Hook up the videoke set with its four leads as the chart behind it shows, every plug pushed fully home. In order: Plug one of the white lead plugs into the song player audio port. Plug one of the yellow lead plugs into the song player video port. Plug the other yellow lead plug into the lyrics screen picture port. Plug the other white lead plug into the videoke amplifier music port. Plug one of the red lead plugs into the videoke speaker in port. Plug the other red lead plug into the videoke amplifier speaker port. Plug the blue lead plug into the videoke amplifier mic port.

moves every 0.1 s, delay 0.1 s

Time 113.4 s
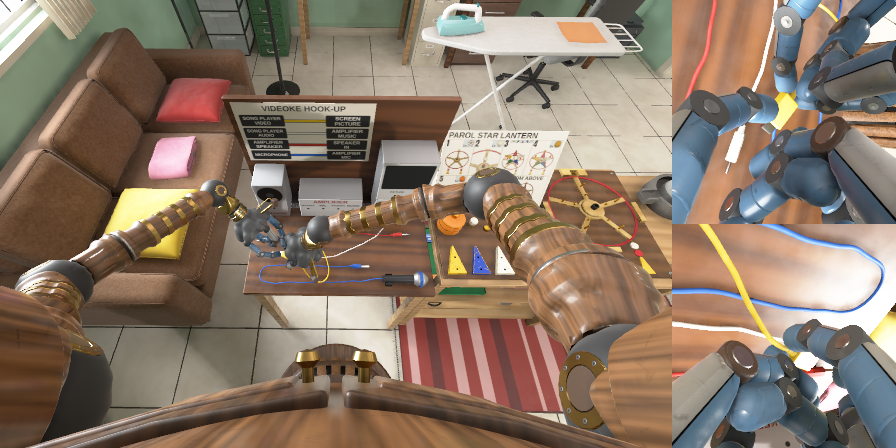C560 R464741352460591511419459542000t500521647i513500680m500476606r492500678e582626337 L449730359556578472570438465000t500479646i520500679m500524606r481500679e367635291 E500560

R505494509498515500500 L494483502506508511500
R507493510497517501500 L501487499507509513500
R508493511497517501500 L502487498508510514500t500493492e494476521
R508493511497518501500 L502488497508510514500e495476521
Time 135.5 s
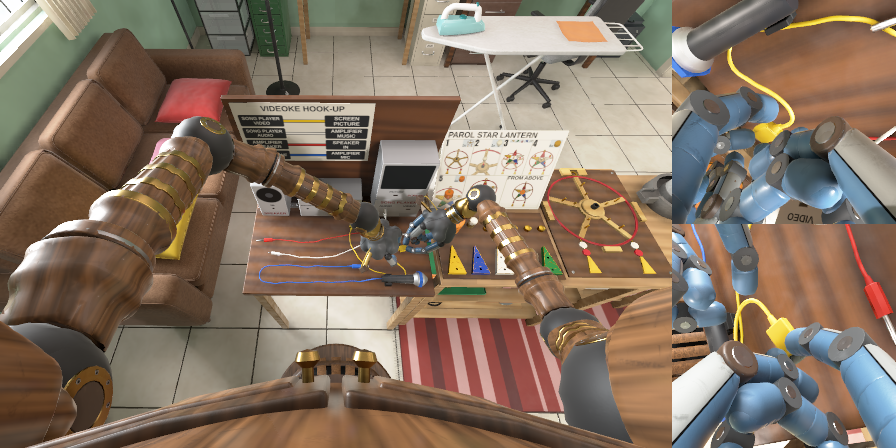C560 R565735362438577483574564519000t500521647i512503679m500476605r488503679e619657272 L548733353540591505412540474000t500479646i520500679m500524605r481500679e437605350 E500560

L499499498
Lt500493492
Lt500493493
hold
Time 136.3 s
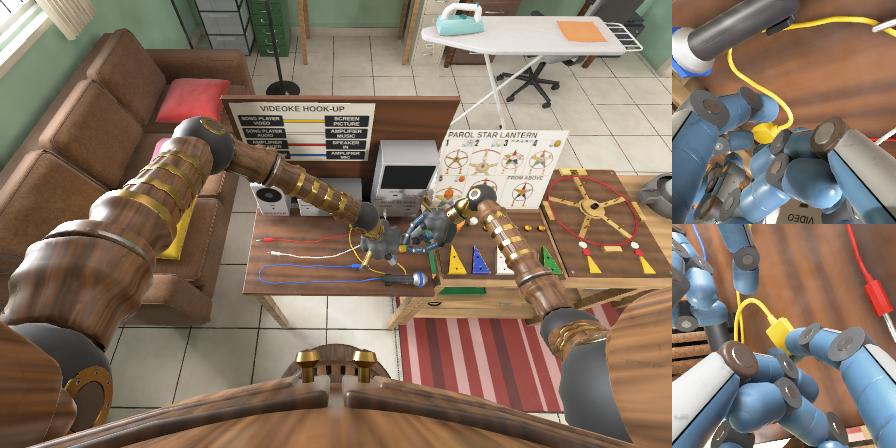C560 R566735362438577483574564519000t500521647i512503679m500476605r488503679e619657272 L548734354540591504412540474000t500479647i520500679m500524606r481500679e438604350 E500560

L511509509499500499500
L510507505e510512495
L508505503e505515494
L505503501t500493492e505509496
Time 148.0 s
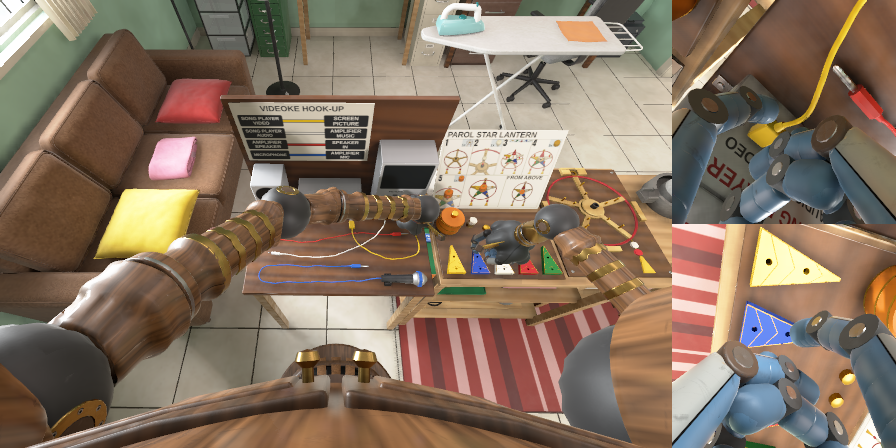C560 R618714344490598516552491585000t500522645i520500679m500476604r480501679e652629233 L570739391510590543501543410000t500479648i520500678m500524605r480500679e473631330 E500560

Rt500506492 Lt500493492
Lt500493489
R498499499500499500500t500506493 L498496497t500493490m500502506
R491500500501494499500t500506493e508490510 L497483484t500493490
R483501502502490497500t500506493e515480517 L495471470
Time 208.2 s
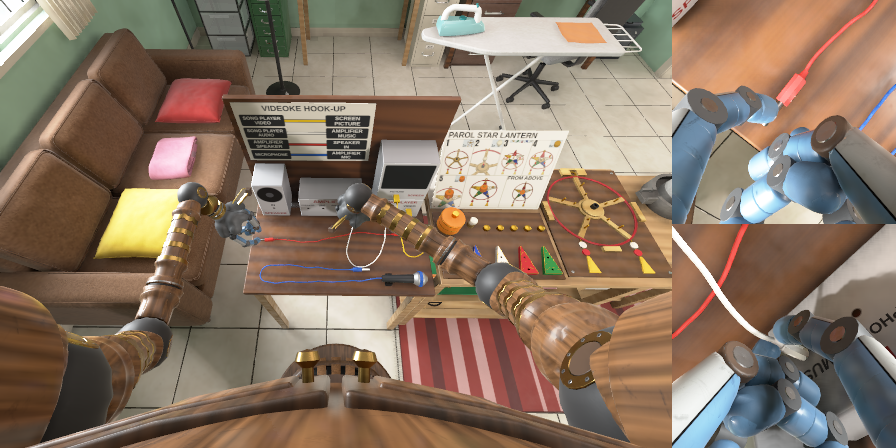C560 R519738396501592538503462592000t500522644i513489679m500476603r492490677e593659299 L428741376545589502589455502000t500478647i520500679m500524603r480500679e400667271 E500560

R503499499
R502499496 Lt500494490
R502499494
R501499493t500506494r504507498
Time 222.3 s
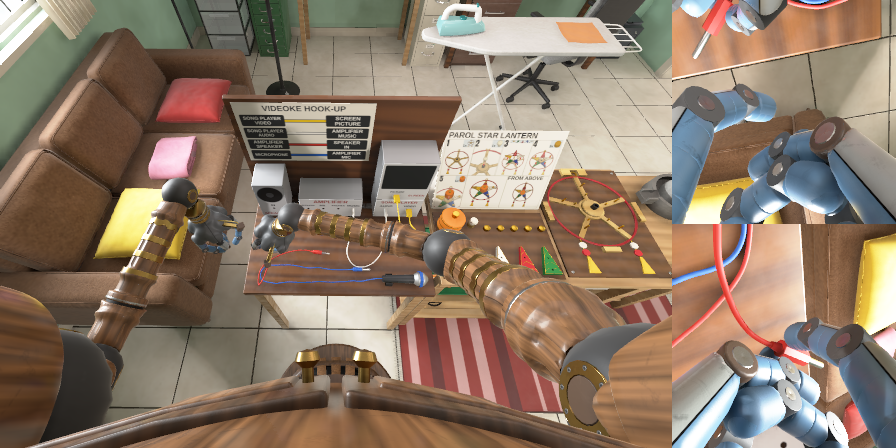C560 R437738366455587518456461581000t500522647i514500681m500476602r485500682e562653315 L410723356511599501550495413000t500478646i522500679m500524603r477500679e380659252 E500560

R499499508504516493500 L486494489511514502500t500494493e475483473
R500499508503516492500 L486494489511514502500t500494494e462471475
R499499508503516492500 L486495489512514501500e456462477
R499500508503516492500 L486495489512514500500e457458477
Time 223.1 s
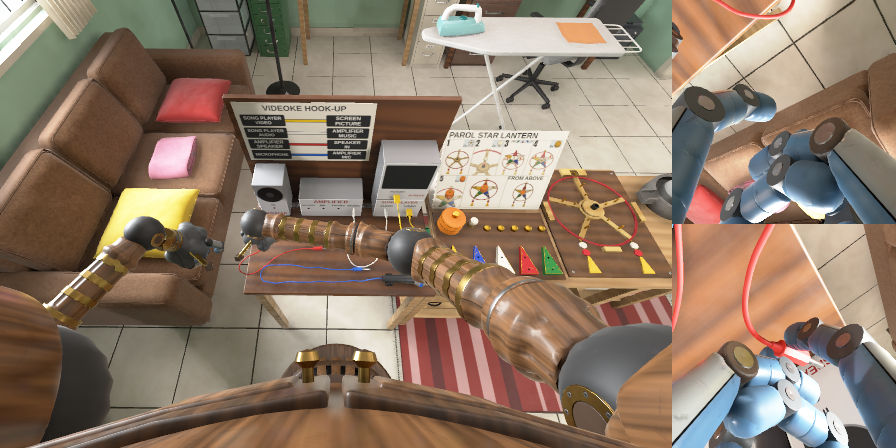C560 R437738376490592537489462592000t500522647i514500681m500476603r485500682e539648317 L397719348514594531509530405000t500478647i522500679m500524603r477500679e349627231 E500560

R506499521500513496500 Le493489498
R508500523500510498500
R508499521500507499500 Lt500494493
R505499512 L501499499
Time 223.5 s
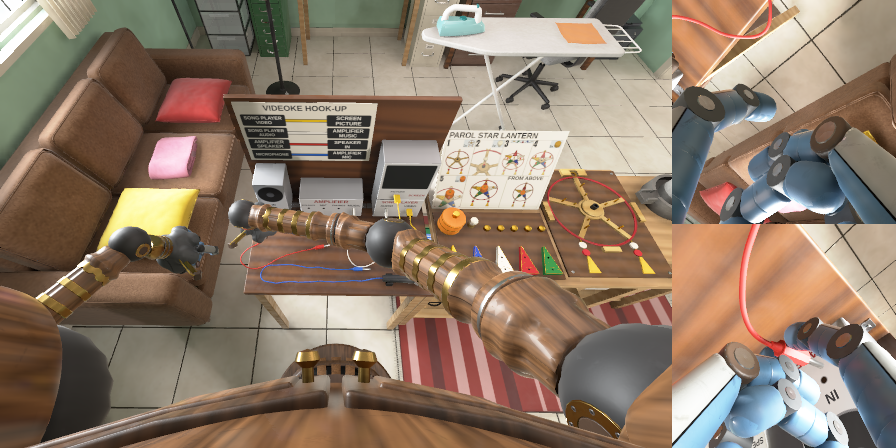C560 R439738384501592538502462592000t500522646i514500681m500476603r485500682e532644319 L396719348518592534505534406000t500478646i522500679m500524603r477500679e348624230 E500560

R502498503 Lt500494493
hold
hold
R505499501
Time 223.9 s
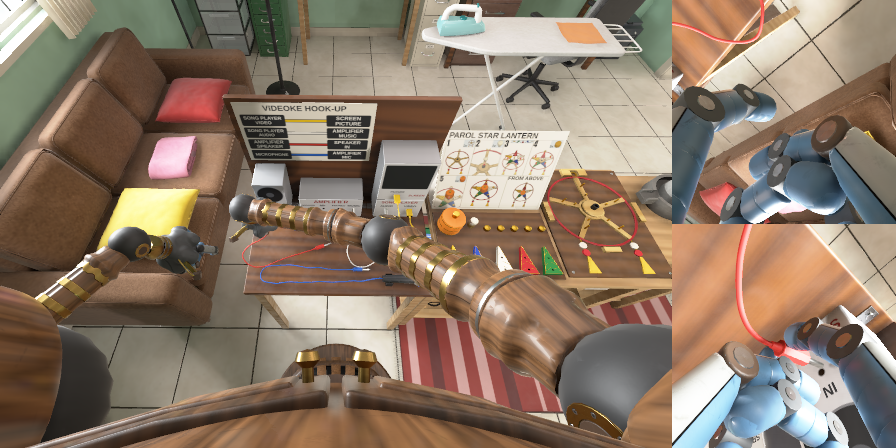C560 R440738387503592538505462592000t500522647i514500681m500476603r485500682e530642320 L396719347518592534505533406000t500478648i522500679m500525602r477500679e348624230 E500560

R508500503 Lt500494491
R506499503 Lt500494491
R502499502
R501498503
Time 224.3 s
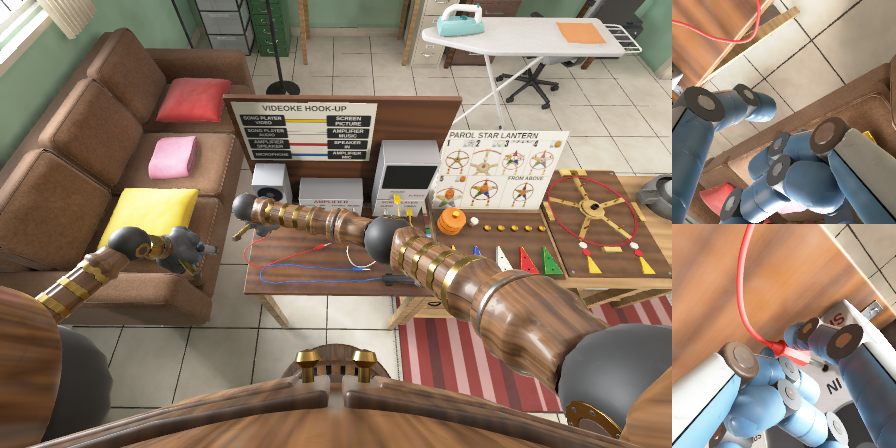C560 R442739388503592538505462592000t500522646i514500681m500476603r485500682e531643320 L396719348518592534505533406000t500478646i522500679m500524603r477500679e348624230 E500560

R501498503 Lt500494493
R501499504 Lt500494494
R501499505
R502499506
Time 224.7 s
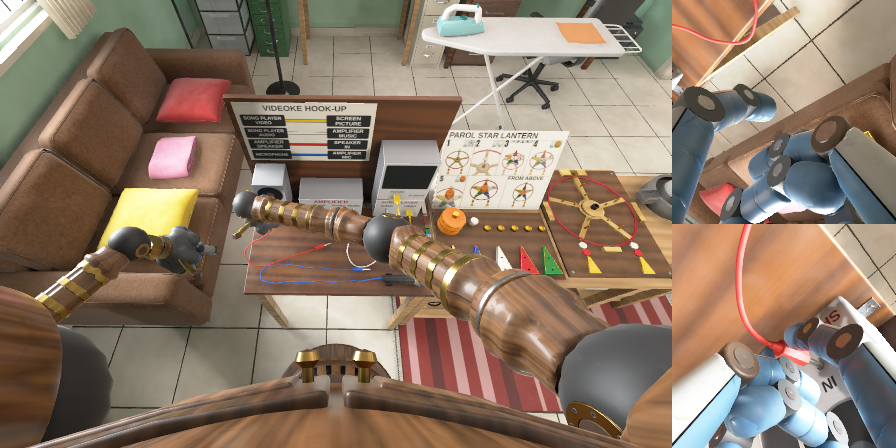C560 R442739391503592538505462592000t500522646i514500681m500476603r485500682e530641321 L396719348518592534505533406000t500478648i522500679m500525602r477500679e348624230 E500560

R502499506
R501498504
Lt500494491
Lt500494491
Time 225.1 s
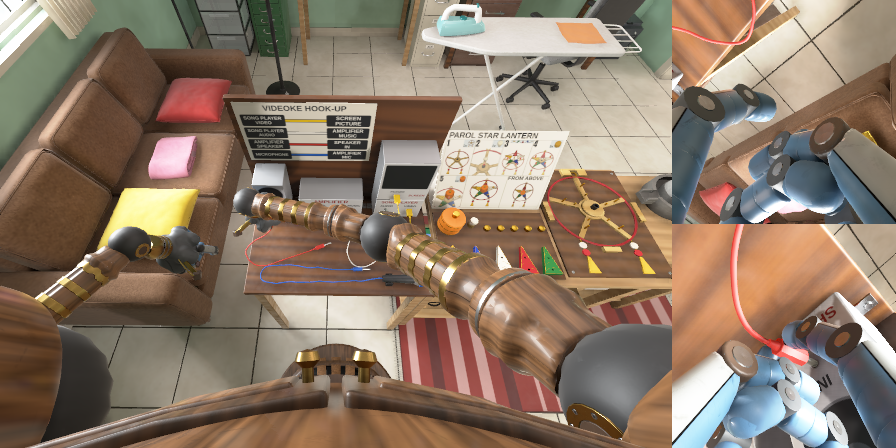C560 R442739393503592538505462592000t500522647i514498681m500476603r485498681e529641321 L396719348518592534505533406000t500478647i522500679m500524603r477500679e348624230 E500560

hold
Rt500506490i508503501r492503501
Ri508505501r492505501 Lt500494493
Rt500506491i508507501r492506501
Ri508503500r492502500 Lt500494493
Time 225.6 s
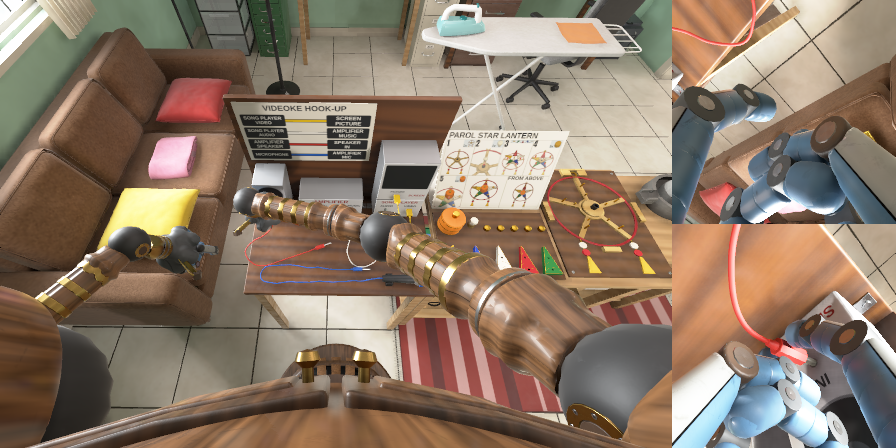C560 R442738393503592538505462592000t500523644i520501681m500476603r480502682e529641321 L396719348518592534505533406000t500478647i522500679m500525603r477500679e348624230 E500560

Rt500506493i501499498r498498498
Rt500505494i498497498r502497498
Ri496497498r504498498
Rr503499498 Lt500494491
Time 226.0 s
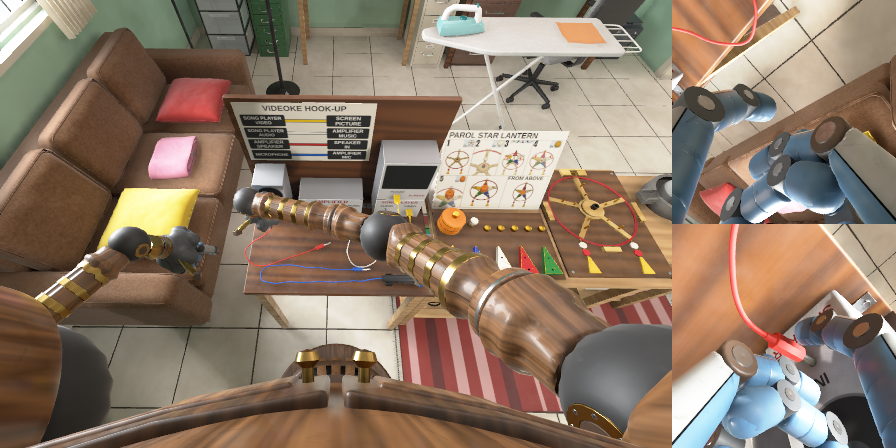C560 R442738393503592538505462592000t500522646i523502680m500475602r477501681e529641321 L396719348518592534505533406000t500478647i522500679m500524603r477500679e348624230 E500560

Rt500506493 Lt500494491
hold
Rt500506492
Rt500506491 Lt500494493
Lt500494494
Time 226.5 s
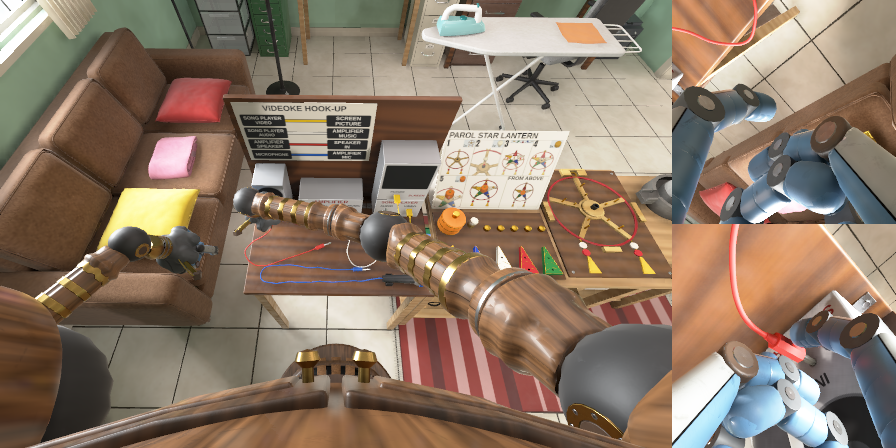C560 R442738393503592538505462592000t500522646i520500679m500476603r480500679e529641321 L396719348518592534505533406000t500478646i522500679m500525603r477500679e348624230 E500560

R502499498t500506493
R502501495500499501500
R501502492500498501500
R502502490500497501500t500506493e504502501
R502502490500497500500t500506490 Lt500494491
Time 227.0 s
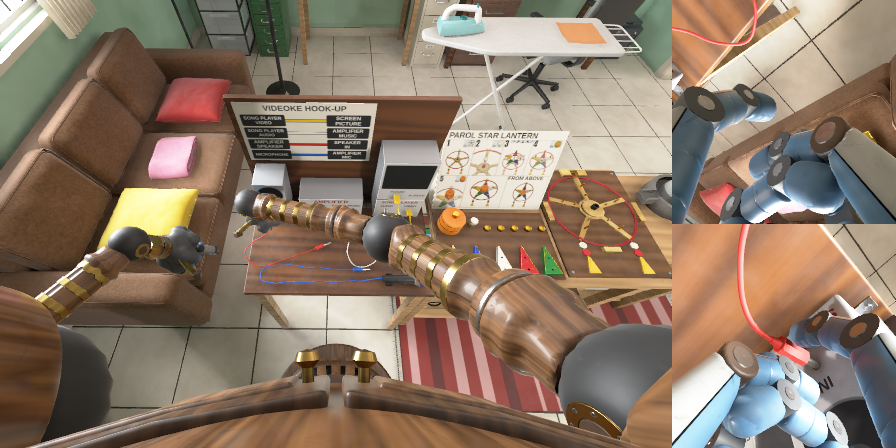C560 R442739391501592538504462592000t500522646i520500679m500476603r480500679e531642320 L396719348518592534505533406000t500478647i522500679m500524603r477500679e348624230 E500560

R501501494500498500500 Lt500494491
R501500497
hold
Lt500494493
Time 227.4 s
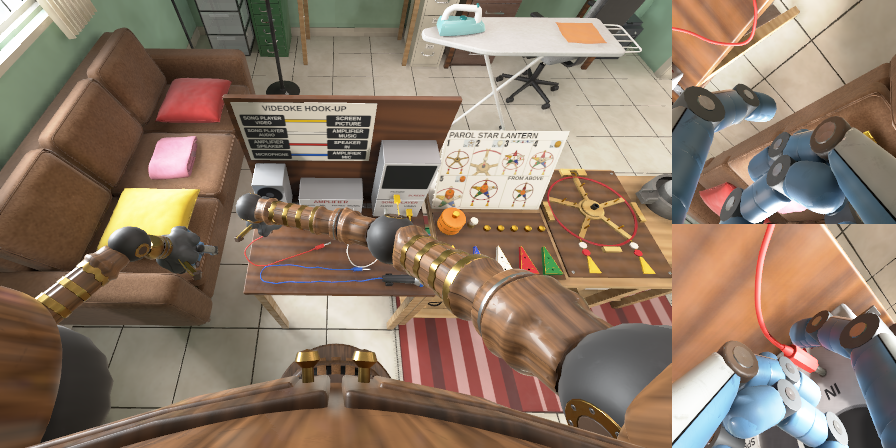C560 R442740389500592538501462592000t500523644i520500679m500476602r480500679e533643320 L396719348518592534505533406000t500478646i522500679m500525603r477500679e348624230 E500560

Rt500506493i492500499r508500499
Rt500506494 Lt500494493
Ri492500499r508500499
Rt500506494i492500499r508500499
Ri492500499r508500499
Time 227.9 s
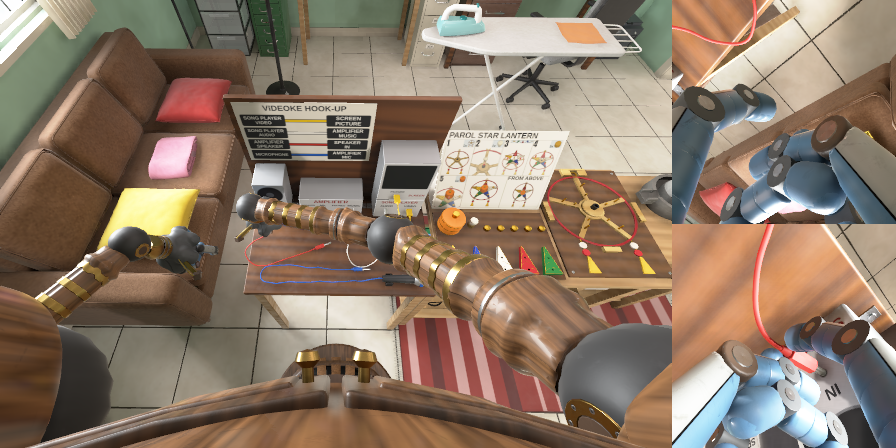C560 R442740389500593538501462593000t500522646i513500679m500476603r487500678e533643320 L396719348518592534505533406000t500478647i522500679m500524603r477500679e348624230 E500560

Rt500506490i492500498r508500498 Lt500494491
Rt500506491i490501497r509501498 Lt500494491
Rt500506491i486501494r512501495
Ri484502491r514502492
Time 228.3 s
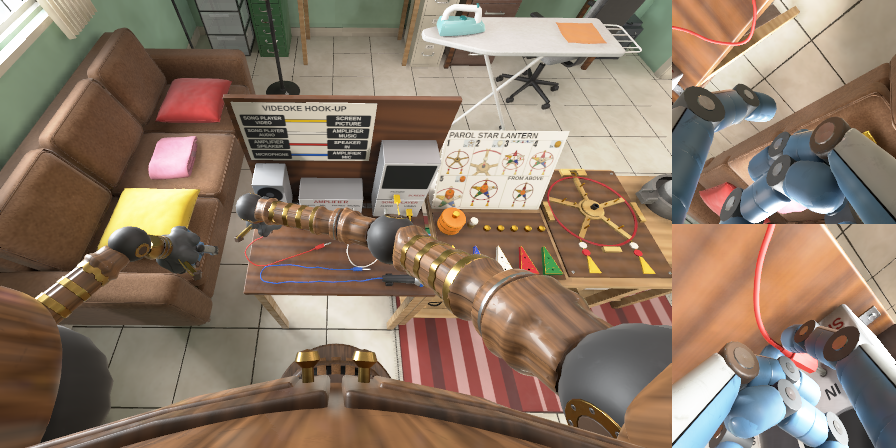C560 R442740389500593538501462593000t500523645i511499681m500476603r489499680e533643321 L396719348518592534505533406000t500478646i522500679m500524603r477500679e348624230 E500560

Ri487503492r513503492 Lt500494493
Lt500494494
hold
hold
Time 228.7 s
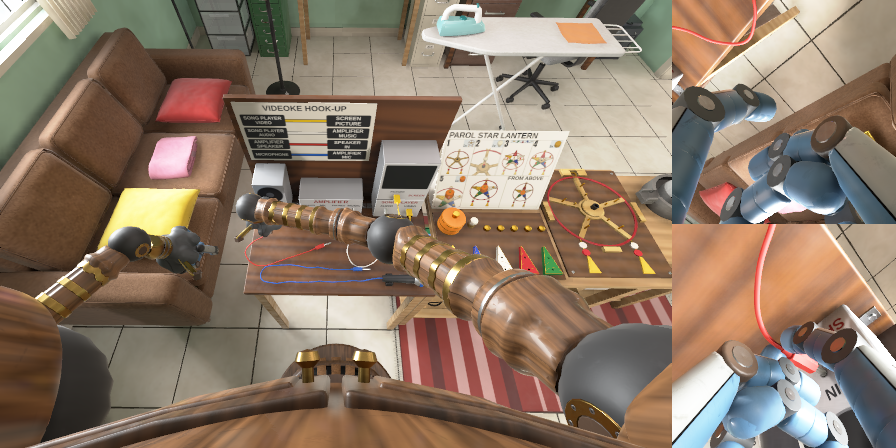C560 R442740389500593538501462593000t500522645i511500680m500476602r490500680e533643321 L396719348518592534505533406000t500478647i522500679m500525602r477500679e348624230 E500560

R502496501
R502493501
R502492502 Lt500494491
R501493504 Lt500494491
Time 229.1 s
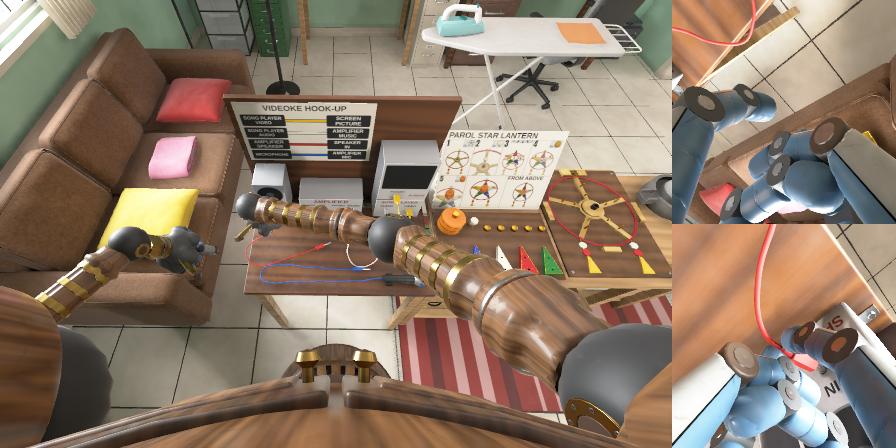C560 R442739389500593538501462593000t500523645i511500680m500476603r490500680e534643321 L396719348518592534505533406000t500478647i522500679m500524603r477500679e348624230 E500560

R501495506
R501496508
R501497510 Lt500494493
R502497512t500505494i496505497r503505497
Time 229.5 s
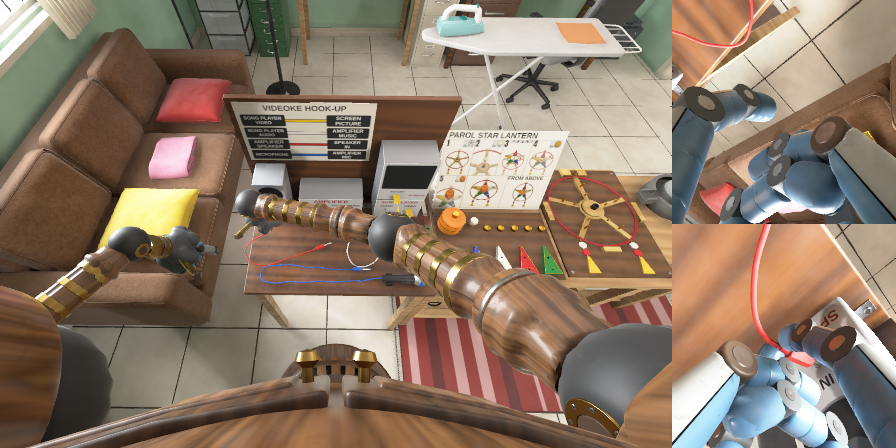C560 R442737391500593537501463593000t500522646i511495680m500475602r490495680e533642322 L396719348518592534505533406000t500478646i522500679m500525603r477500679e348624231 E500560

R502497513i497510497r502511497 Lt500494493
R502497512t500506491i497513497r503513497
R502496513t500506490i494513495r507513495
R502495514i491513493r511513493
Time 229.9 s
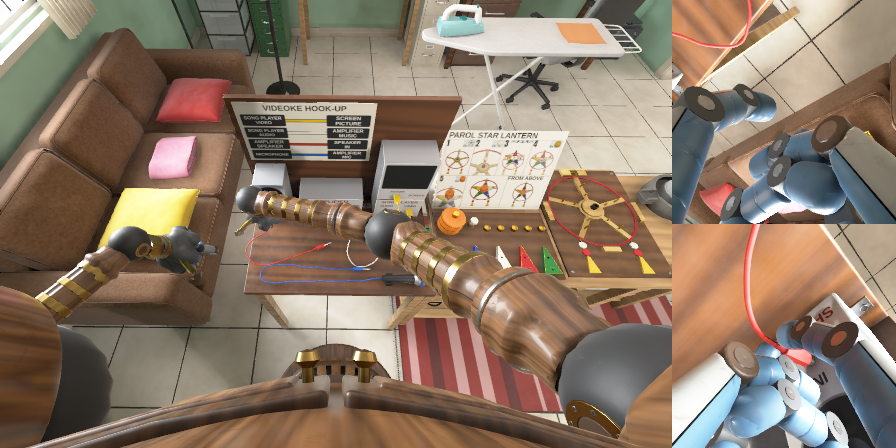C560 R442738393500593537501463593000t500522645i512494679m500476603r488494679e531640323 L396719348518592534505533406000t500478647i522500679m500524603r477500679e348624231 E500560

Ri487513492r514513492 Lt500494491
R502495512 Lt500494491
hold
hold
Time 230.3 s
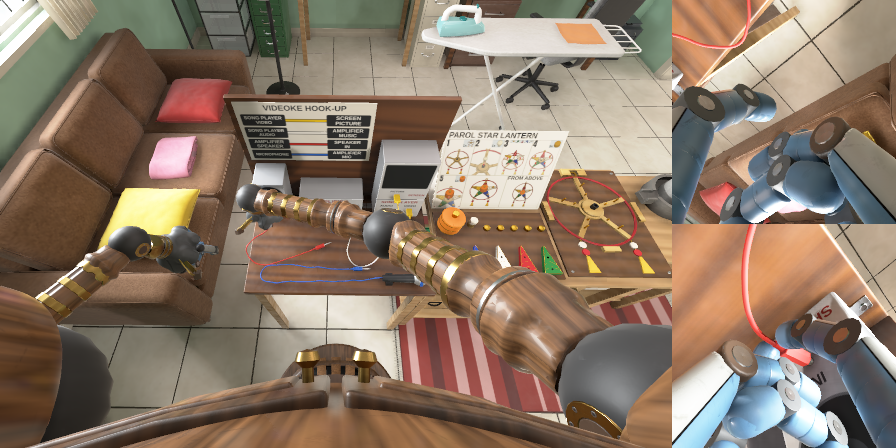C560 R442738395500593536500464593000t500522644i512493678m500475602r489492678e530640323 L396719348518592534505533406000t500478646i522500679m500524603r477500679e348624231 E500560

Lt500494493
R503495511 Lt500494494
hold
hold
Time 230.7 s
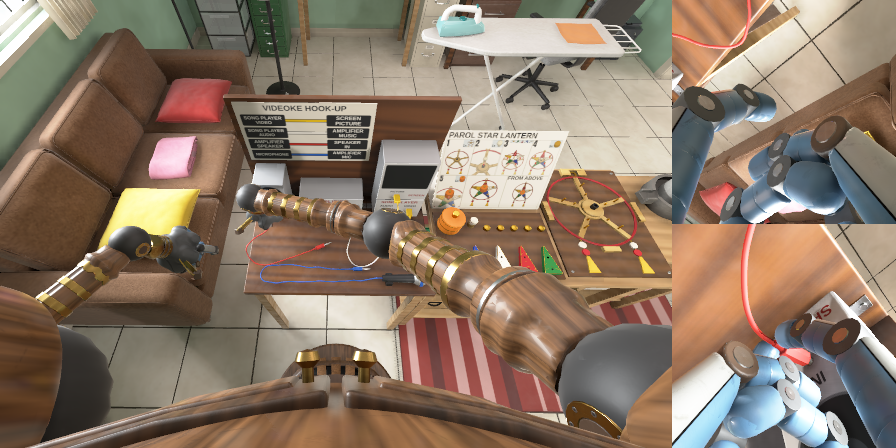C560 R442738395500593536500464593000t500522643i512492678m500476603r489492678e531640323 L396719348518592534505533406000t500478647i522500679m500525602r477500679e348624231 E500560

R502495511
hold
Lt500494491
Lt500494491
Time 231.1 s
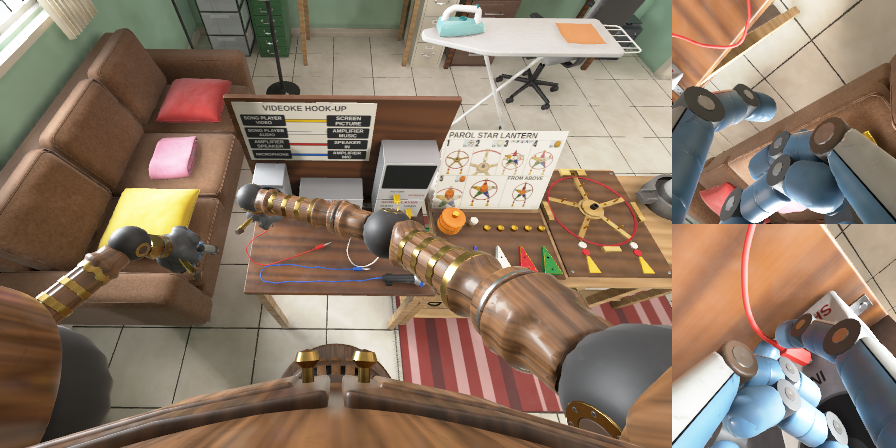C560 R442738395500593537500463593000t500522644i512493678m500475602r490493678e531640323 L396719348518592534505533406000t500478647i522500679m500524603r477500679e348624231 E500560

hold
hold
Lt500494493
hold
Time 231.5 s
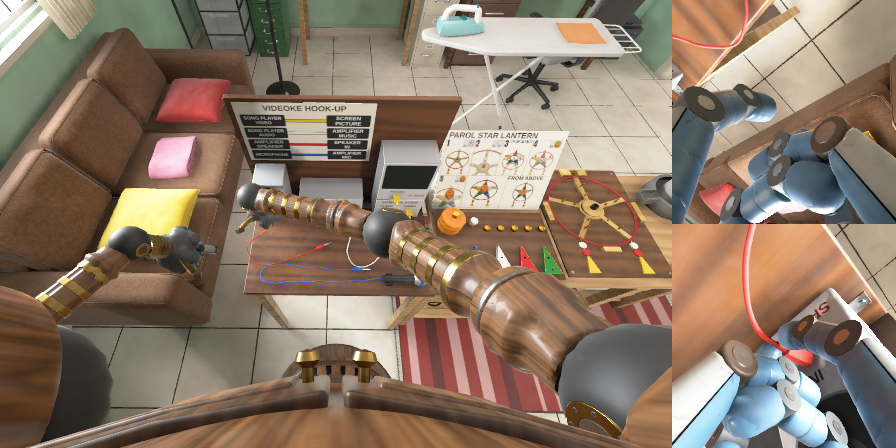C560 R443738395500593537501463593000t500522643i512495679m500476603r490495678e531640323 L396719348518592534505533406000t500478646i522500679m500525603r477500679e348624231 E500560

R501494508 Lt500494493
R500495509
hold
R501495508
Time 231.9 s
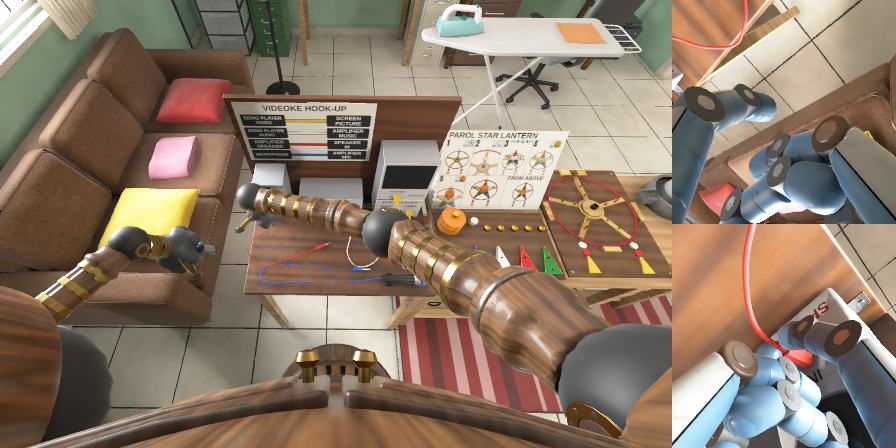C560 R442738396500593537501463593000t500522644i512495678m500476602r489495678e530639323 L396719348518592534505533406000t500478647i522500679m500524603r477500679e348624231 E500560

Lt500494491
Lt500494491
hold
R501495504
R502496501 Lt500494493
R502496499 Lt500494494
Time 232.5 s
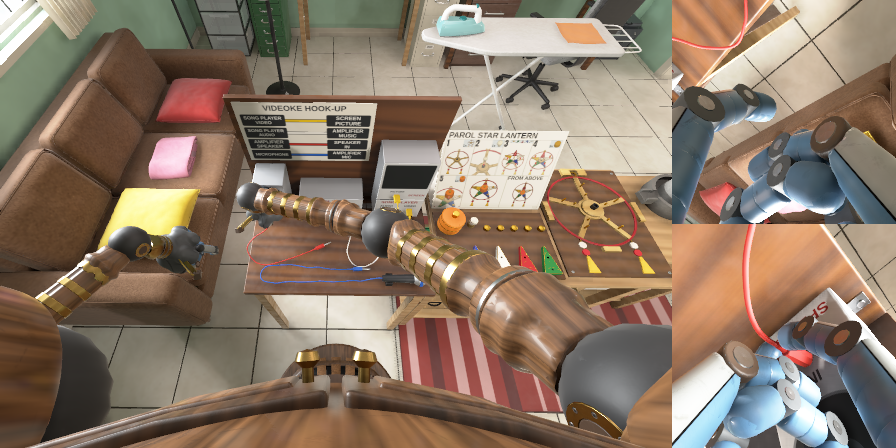C560 R442738396500593537501463593000t500522643i512496679m500476603r489496678e530640323 L396719348518592534505533406000t500478646i522500679m500525603r477500679e348624231 E500560

R502496497
R501496496i494501498r504501499
R501496495t500506493i490499497r506500498
R501497496t500506494i489497496r508497497
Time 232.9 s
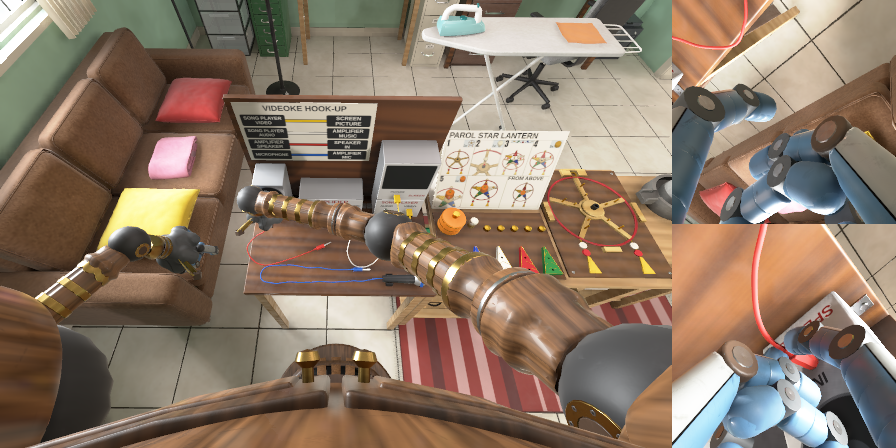C560 R442738393500593538501462593000t500522644i512501679m500475602r489501679e532641321 L396719347518592534505533406000t500478648i522500679m500524603r477500679e348624230 E500560

R502499497i487497494r511497494 Lt500494491
Rt500506494i484496490r514496491 Lt500494491
Ri485496491
Rt500506491i504496500r495497500
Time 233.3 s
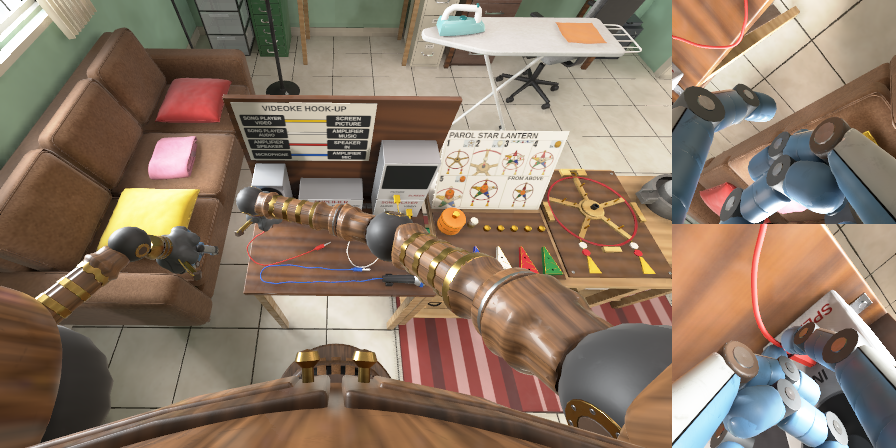C560 R442738393500592538501462592000t500522646i510500680m500476603r490500679e532642321 L396719347518592534505533406000t500478646i522500679m500524603r477500679e348624230 E500560

Ri508497501r492498501 Lt500494493
Ri508498501r492499501
Ri508502501r492501501 Lt500494493
Ri505503500r495502500
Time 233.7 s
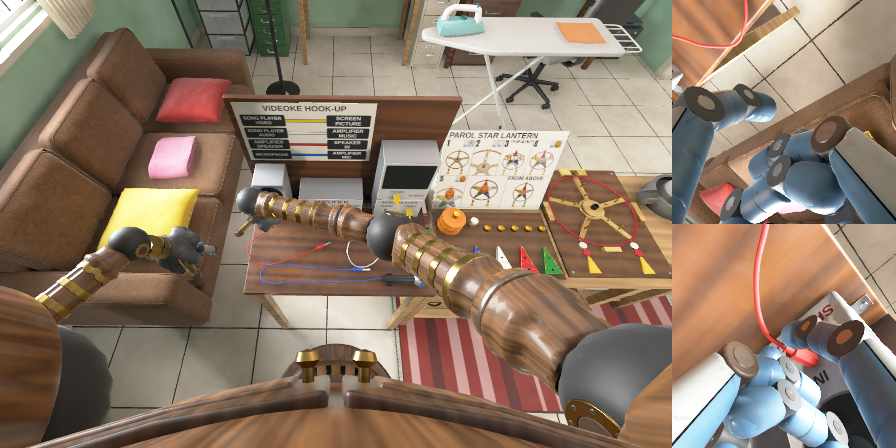C560 R443738393500592538501462592000t500523645i517497680m500476602r483498680e532642321 L396719347518592534505533406000t500478647i522500679m500525602r477500679e348624230 E500560

Rt500506493i502502499r498502500
Rt500505494i501501499
Rt500505494 Lt500494491
Lt500494491
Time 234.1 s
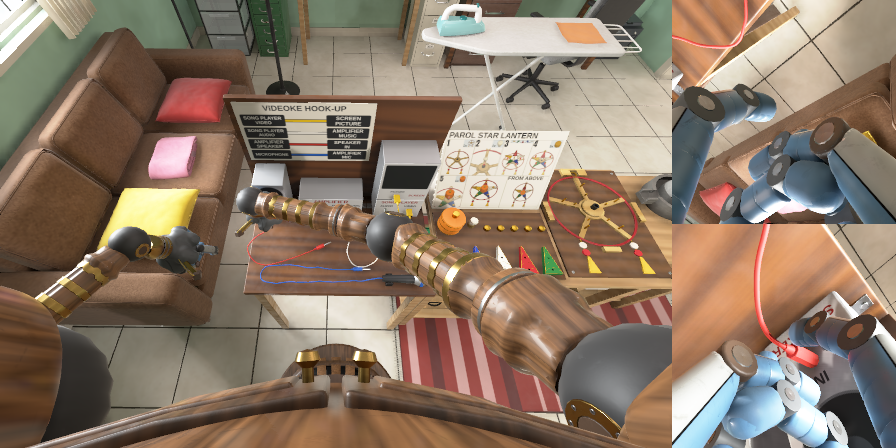C560 R443738393500593538501462593000t500522646i519500679m500476602r480500680e532642321 L396719348518592534505533406000t500478647i522500679m500524603r477500679e348624230 E500560

Rt500506491
Rt500506490r500500499
Lt500494493
Lt500494494
R501496496
R501483482t500506493e510502502
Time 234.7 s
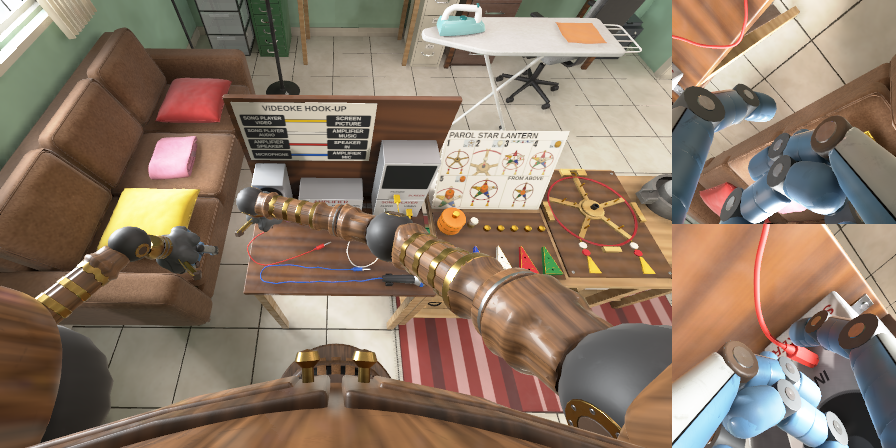C560 R443737392500593538501462593000t500523643i520500679m500476602r480500679e533642321 L396719348518592534505533406000t500478647i522500679m500525602r477500679e348624230 E500560

R502471467
R506473459497503500500t500506494
R512482459494507500500t500506494 Lt500494491
R518492474492510500500t500505494 Lt500494491
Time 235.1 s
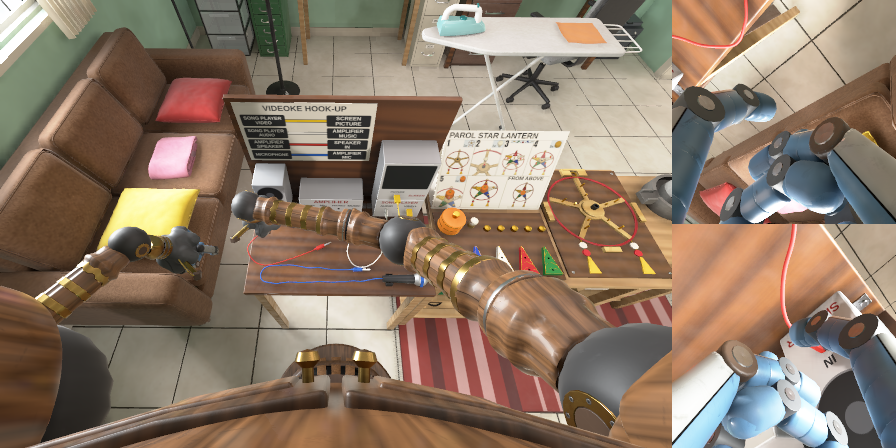C560 R443728380500593537503463593000t500523645i520500679m500475602r480500679e541646320 L396719347518592534505533406000t500478647i522500679m500524603r477500679e348624230 E500560

R524498491489513500500e507501500 L502499500501501500500
R527499499487515501500t500506493e507499503 L510500501501507499500e489485514
R528499501487515502500t500506491e509501501 L519500501501514497500t500494493e480472528
R528501500488515503500t500506490e511503499 L523500501501517496500e483474530
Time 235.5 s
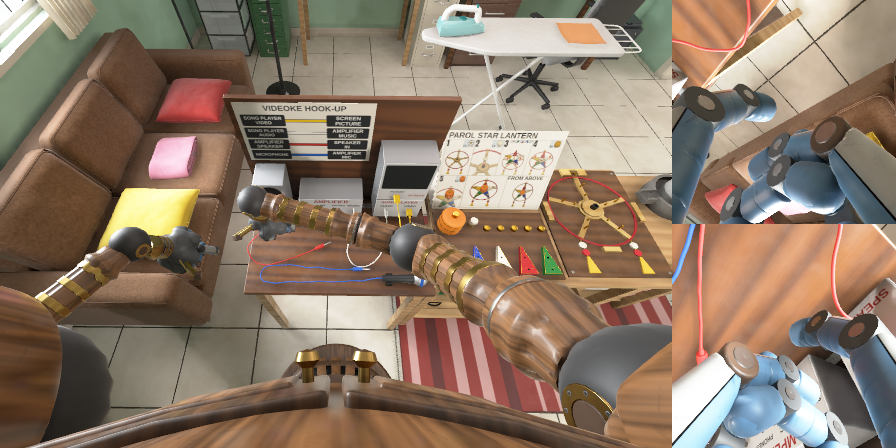C560 R454726374504598520523480595000t500522646i520500679m500476603r480500679e548649318 L399719348521592533498534406000t500478646i522500679m500525603r477500679e344618236 E500560

R528500499488515503500t500506491 L523499501502517496500t500494493
R528499499488514504500 L523499500501518496500
R528500499489514505500 L524499501500518495500t500494492
R529501499490515505500t500506493 L524500502500517495500
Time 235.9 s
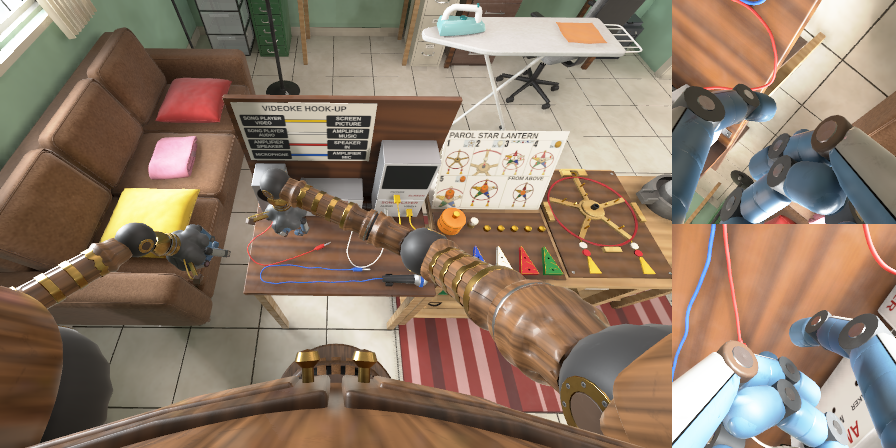C560 R466727373500600501545499589000t500523645i520500679m500476602r480500679e555653315 L409720348535590527476536410000t500478647i522500679m500524603r477500679e340612247 E500560

R529500500490515506500t500506494 L523500502500517495500t500494491e502502524
R529501500490514507500 L524500502500517495500t500494491e504506523
R528502499490514507500 L524500502500517496500e505505527
R527505498491515507500t500506493 L524500502499518496500
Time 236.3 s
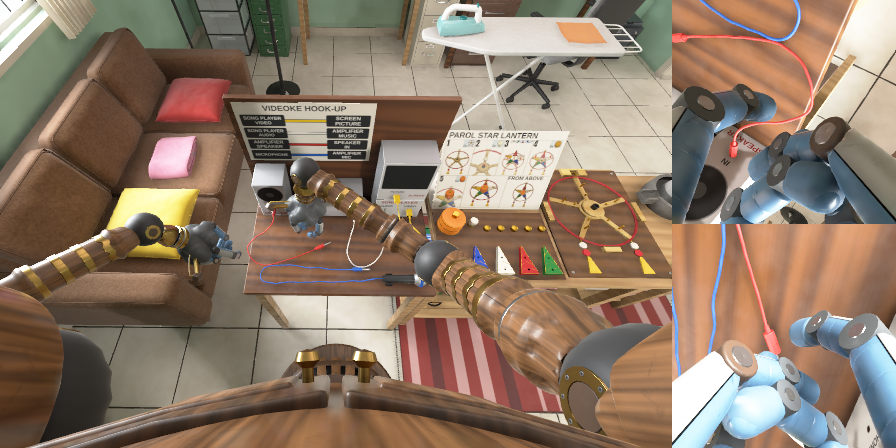C560 R478727372488598487563518576000t500522647i520500679m500476603r480500679e563658308 L420720349547587516456539419000t500478646i522500679m500524603r477500679e341612258 E500560

R526509498492515508500t500506490 L524500502498517496500t500494493
R524514499492514508500 L524500502498517496500t500494494
R521519499493515508500 L522500502498516496500
R519523499494516508500 L514500501499510497500
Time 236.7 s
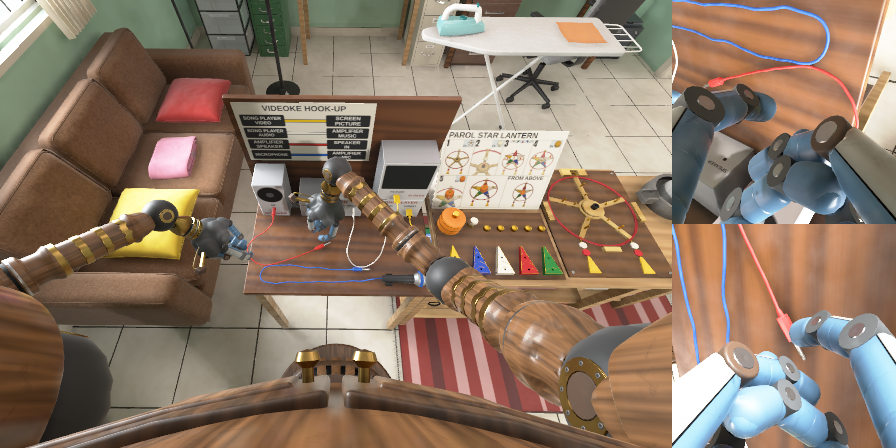C560 R488732372472594479575535557000t500523645i520500679m500476602r480500679e568663300 L430720350555584500438540432000t500478647i522500679m500525602r477500679e344615270 E500560

R518523498495514508500t500506493e508508485
R511513498497508505500 L501499499
R504504498500503502500t500505494 Lt500494491
R501500499t500505494 Lt500494491
